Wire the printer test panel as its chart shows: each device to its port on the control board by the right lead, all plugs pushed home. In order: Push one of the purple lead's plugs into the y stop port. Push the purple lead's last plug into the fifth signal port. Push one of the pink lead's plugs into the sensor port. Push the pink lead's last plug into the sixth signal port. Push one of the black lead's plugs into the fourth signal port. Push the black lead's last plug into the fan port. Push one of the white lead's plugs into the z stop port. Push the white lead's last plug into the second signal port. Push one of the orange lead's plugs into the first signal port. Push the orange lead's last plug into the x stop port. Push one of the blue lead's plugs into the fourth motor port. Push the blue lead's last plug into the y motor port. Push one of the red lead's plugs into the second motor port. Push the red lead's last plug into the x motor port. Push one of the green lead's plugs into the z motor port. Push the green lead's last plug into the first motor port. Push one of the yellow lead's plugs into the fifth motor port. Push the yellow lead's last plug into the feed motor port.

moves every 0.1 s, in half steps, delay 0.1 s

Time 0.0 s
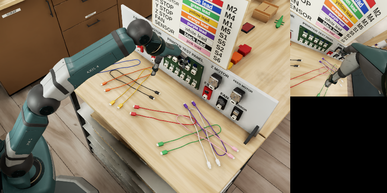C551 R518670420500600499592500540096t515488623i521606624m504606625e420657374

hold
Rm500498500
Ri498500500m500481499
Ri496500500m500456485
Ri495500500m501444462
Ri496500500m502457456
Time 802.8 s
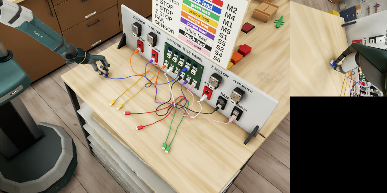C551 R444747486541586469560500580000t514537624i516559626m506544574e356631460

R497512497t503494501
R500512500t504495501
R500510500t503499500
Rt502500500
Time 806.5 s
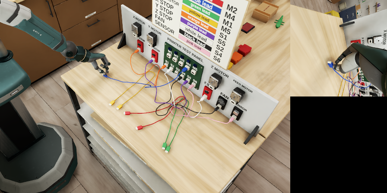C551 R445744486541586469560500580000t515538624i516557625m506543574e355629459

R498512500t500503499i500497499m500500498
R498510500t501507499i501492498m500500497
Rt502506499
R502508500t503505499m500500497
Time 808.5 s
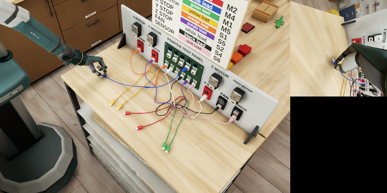C551 R442746483541586469562499579000t515540623i515561626m507544567e355629458

R502516500498500502500t500494501m499501503
R502518500t501495500i500503500m499500502
R500518498498500502500m500500502
R499512496t501499500
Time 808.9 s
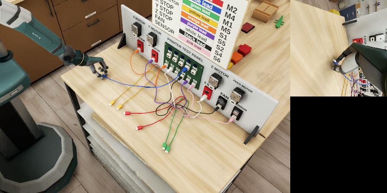C551 R442748483541586469562500579005t514533625i516561625m506545572e356630459

Rt501500500
R500514498t501503500i500499500m500499501
Rt502507499i501495499m500499499
R499512496t502511497i501491497m500500497
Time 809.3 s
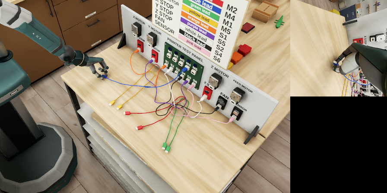C551 R442748483541586469561499579006t514532624i516561625m507544573e356630459

Rt502510497m500500497
R497510495m500500497
Rm500500497
Rm500500497
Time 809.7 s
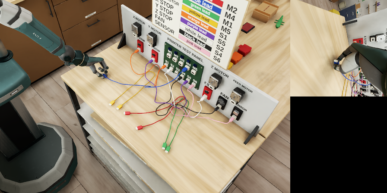C551 R443748483541586469561499579000t515539623i516560624m507544571e356630459

Rm500500497
Rt500504499m500500497
Rm500500497
Rm500500497
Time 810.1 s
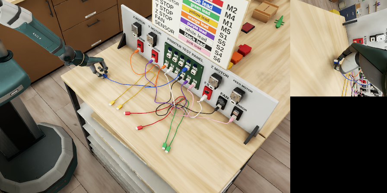C551 R443748483541586469561499579000t515539623i516560624m507544567e356630459

Rt501502499i501496499m500500499
Rt501500500i500500501m500500502
Rt500498500i500502500m500500502
Rt500496500i500504500
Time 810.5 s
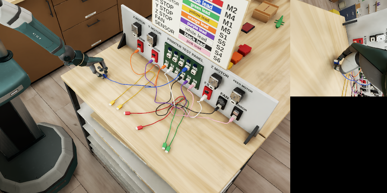C551 R442748483541586469561499579000t515538623i516561625m507544566e356630459

Rt500491501i500507500m500500502
Rt500490501i500509501
Rt501490501i500511501m500500502
Rt501490501i499512501m499500502
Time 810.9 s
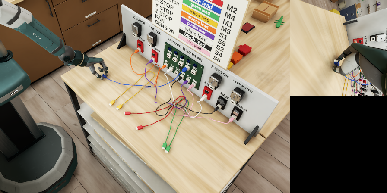C551 R442748483541586469562500579006t514532623i516563624m507544568e356630459

Rt502492501i500512502m499500502
Rt502493501i500511502m500500502
R500502500t502501500i500503501m500500505
R500492498498500502500t502513498i501492499m500500502
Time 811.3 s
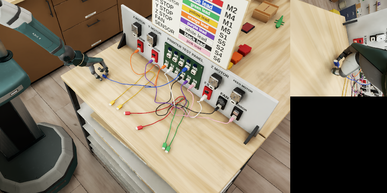C551 R442748483541586468562500579018t514524624i515570625m506544570e356630459

R502476498t503524494i503479495m500500498
R502458498t503532488i504469489m500500497
R500456498t499491502i499506502m500500502
R500466500t498482505m500499504
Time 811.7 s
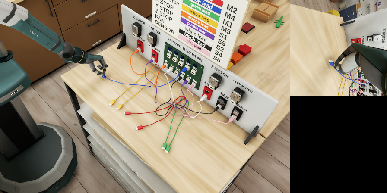C551 R442742483540586468561501579000t517544619i517554621m506544570e353628458

R500478500
Rm500500501
hold
hold
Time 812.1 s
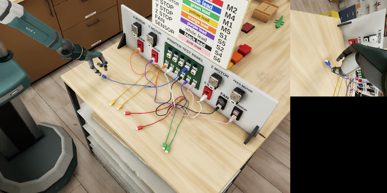C551 R442738483540586468561501579015t515526624i515568626m506543574e350626457

R507512503498498498500t500508500i500493500
R510524506497494495500t500507500i500489500
R510526508i500494500
R505522505499496496500t500505500i500494500
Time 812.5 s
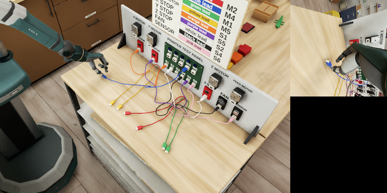C551 R443741483542585468560501580008t515530625i515563626m506543574e352627457

R503518503t501502499i501496499
R500516502t501506498i501492498m500500499
R500510500t500502499i500497499m500500501
Rt500505499i500496499m500500499
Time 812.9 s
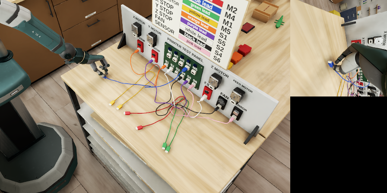C551 R444745484544584468559500581000t515535624i516556625m506543574e355629459

R500504500500500500500t501507499i501494498m500500497
Rt501508498i501493497
Rt502506498m500500497
Rt501496502i499506502m500500502
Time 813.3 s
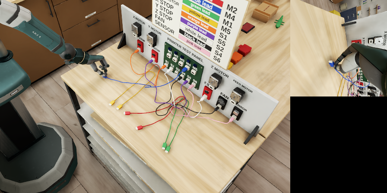C551 R444745484544584468559500581000t514540623i517551624m506543571e355630459

hold
hold
Rt502496501m500500502
hold
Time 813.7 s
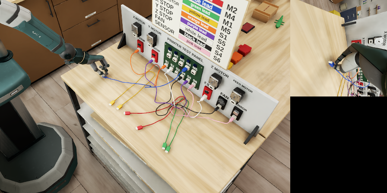C551 R444745484544584468559500581000t514538624i516557626m506543573e355630459

Rt503497501
Rt503497501
hold
hold
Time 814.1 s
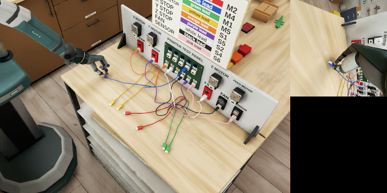C551 R444745484544584468559500581000t514536624i516557626m507543574e355629459

Rt503498501
hold
Rt504499501
Rt504500500
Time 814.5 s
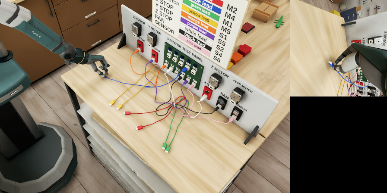C551 R444745484544584468559500581001t514535625i516557626m507543574e355629459

R500504500
hold
Rt504500500
hold
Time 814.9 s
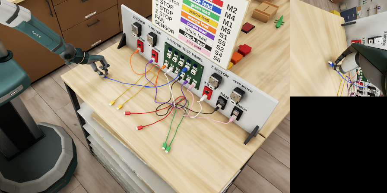C551 R444745484544584468559500581000t515535625i516557626m507543574e355629459

R500506500
R498508500t504500500
R498508498t504500500
R498510498
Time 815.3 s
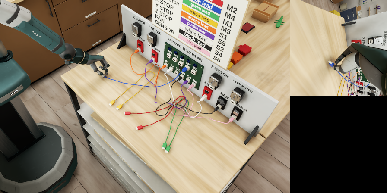C551 R444745484544584468559500581000t514536624i516557626m507543574e355630459

R498508498
R497508497t505500501
R495506495500502500500
R494506493
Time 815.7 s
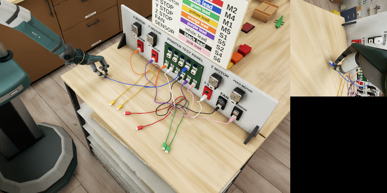C551 R444745483544584468559500581000t514536624i516557626m507543574e355629458

R494508493
R494508493t505502500
R495506495t504503499
R494504493500502500500t500502499
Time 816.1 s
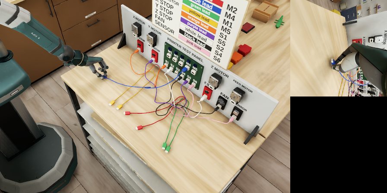C551 R443746482544584467559500580001t518535625i516557626m507543574e355629458

R496506493t498502499
R497508495
R497508495t497501499
Ri500499499
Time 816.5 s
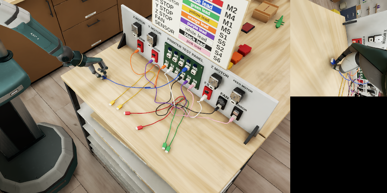C551 R442746481544584467560500580000t517536624i516558626m507543574e355629458

Rt498500500
Ri500498499
Rt500499501
hold
Rt500497500i500501500
R500506498
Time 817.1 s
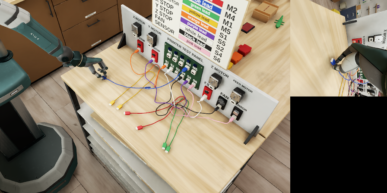C551 R442747481544583467560500580000t515536625i516558625m507543574e355629458

R500508500t500497500i500503500
R500510500
R500512500i499504500
R498512498t500499500
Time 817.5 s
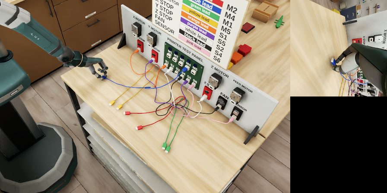C551 R442747481544583467560500580003t515533624i516559625m507543574e355629458

R498514498i499503501
Ri500502501
R499512496i500500501
Ri500498500
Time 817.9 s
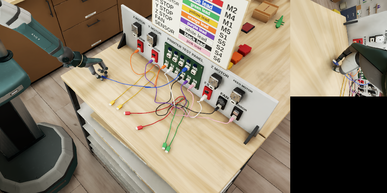C551 R442748481544584467560500580006t515532624i515564626m507543574e356630458

Rt501505500i501495500
Ri501494500
Ri501493500
R499504496t500505500i501492499
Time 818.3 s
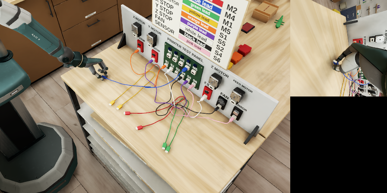C551 R442748481544584467560500580002t515536625i515562626m507543574e356630458

Rt500505500i501491499
Rt500501499i501493498
Rt501504498i502491497m500500498
Rt501506497i502490496m500500497
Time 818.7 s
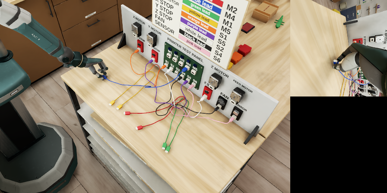C551 R442748481544584467560500580000t515538625i515559627m507543574e356630458

Rm500500497
Rt500507498i501492498m500500497
Rm500500497
Rm500500497
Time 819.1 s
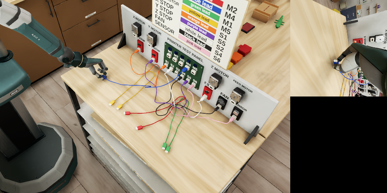C551 R442748481544584467560500580000t515538624i516558626m507544571e356630458

hold
Rt501506498m500500497
hold
Rt501505499i501494498
Rt500501500i500498500m500500501
Rt500499500i500501500m500500502
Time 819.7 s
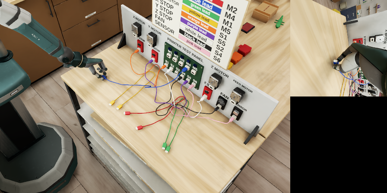C551 R442748481544584467560500580000t515538624i516558626m507544567e356630458

Rt500497500i500504500
Rt500495499i499507499
Rt500492499i499510499m500500502
Rt500494500m500499503
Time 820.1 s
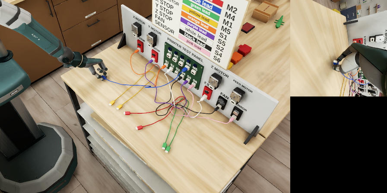C551 R442748481544584467560500580002t515535625i516559626m507544568e356630458

Ri499509500m500499504
R500500500
R502490498500502502500t501501500i500502500m499501503
R501478496t501505499i501495499m499501501
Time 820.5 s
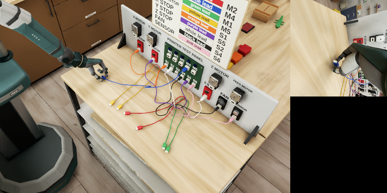C551 R442748481544584467560500580011t514529624i515567625m507543572e356630458

R502470498t501510498i501489499m500500497
R502472498t501510498i501489498
R502484500t500497501i500503501m500500502
Rt499492502i499504502m500500502
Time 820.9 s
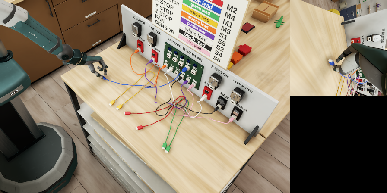C551 R442743480543584467561500580000t516537623i516560624m506543571e353628457

Ri499505502
Rm500501501
Rt500499500
hold
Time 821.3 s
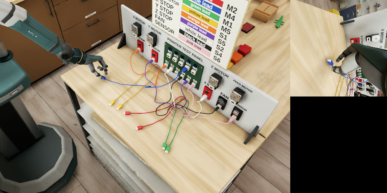C551 R443743480543584467561500580011t515529625i515565626m506544574e353627457

Rt501507500i501494500m500500501
Rt501506500
Ri500493500
Rt500503499i500496499
Rt500507498i501492498m500500498
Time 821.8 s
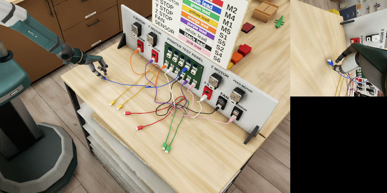C551 R443743480543584467561500580002t516535625i516559626m506544574e353627457

R502504508500496498500t499501500i500499500m499500500
R503510514497494497500
R502514510m500500501
R498516502
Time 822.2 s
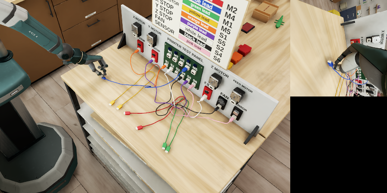C551 R443743482545583467559500581000t515537624i516556625m506544574e353628457

Ri500501500
Rt501499500
hold
hold
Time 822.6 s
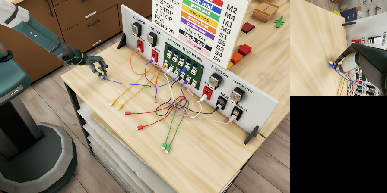C551 R443745482545583467558500581000t514537624i516557626m506544574e355629458

R500502500t503498501
hold
hold
R500506500
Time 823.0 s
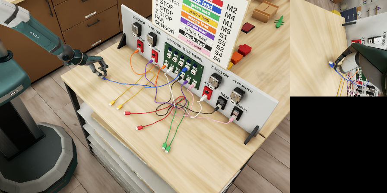C551 R443745482545583467558500581000t514537624i516557626m506544574e355629458

R500508500
R500508498t504498501
R500508498
R497508497
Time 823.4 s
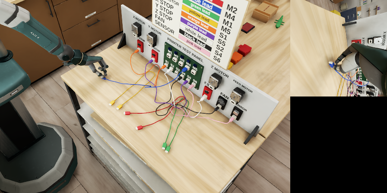C551 R443745482545583467558500581000t514537624i516557626m506544574e355629458

R497508495t505497501
R496506493500502500500
R496506493
R494508493t505498501
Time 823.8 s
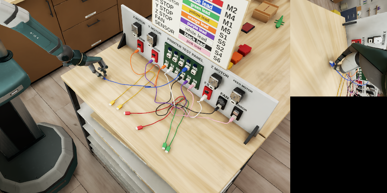C551 R442745481545583467559500581000t514536624i516557626m506544574e354629458

R494508493t505500500
R497508495500502500500
R497506495t500502499
R495506495t498503499
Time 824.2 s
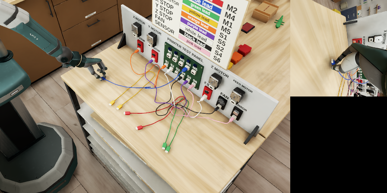C551 R442746480545583467559500580002t518534625i516557626m506544574e355629457

R497506495t497503499
hold
R497506497t498502500
hold
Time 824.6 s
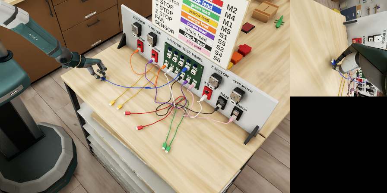C551 R441747479545583467560500580001t516536624i516558626m506544574e355629457

Ri500498499
hold
hold
Rt499501499
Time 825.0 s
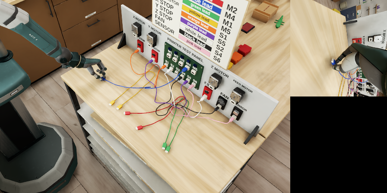C551 R441747479545583467560500580000t515536625i516558625m506544574e355629457

hold
R500506498500502502500i500497500
R498508498504504499500
R498508498507506494500i500498500
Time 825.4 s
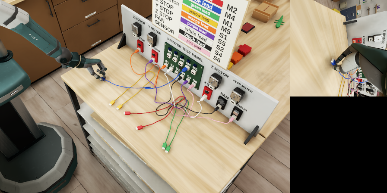C551 R441747479545583467560500580000t514536624i516558625m506544574e355629457

R497510497509506494500t501505499i501496498m500500498
R499510496507506494500m500500497
R500510498
Rt502506499i501496499m500500497
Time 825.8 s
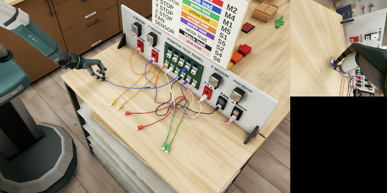C551 R441747479548582470563492577000t514536624i516557625m506544573e355629457

R498510498500500502500t502507498i501495499m500500497
Rm500500497
Rm500500497
Rm500500497
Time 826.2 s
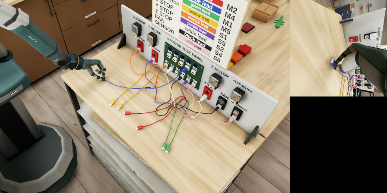C551 R441747479548582470563491577000t514537624i516557625m506544570e355629457

Rt501504499i501497499m500500498
R500510498498500502500t500501500i500499500m500500501
R500510498497498505500t500499500i500501500m500500502
R500512498495498505500t500498500i500503500
R500512498495498505500
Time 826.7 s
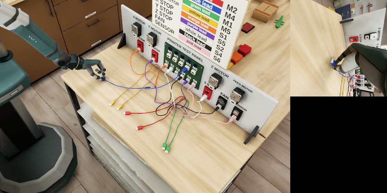C551 R441747479548582470563491577000t514536624i516557625m506544568e355629457

R498514498497498505500
R498514498497498505500
hold
Ri500499500
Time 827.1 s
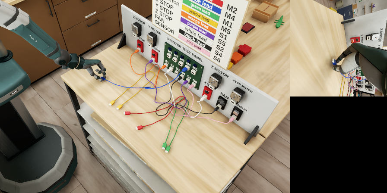C551 R441747479547583469562494578003t514534624i516560625m507544569e355629457

Ri500497500
Ri501495500
Rt501498500i500497500
Rt501498500
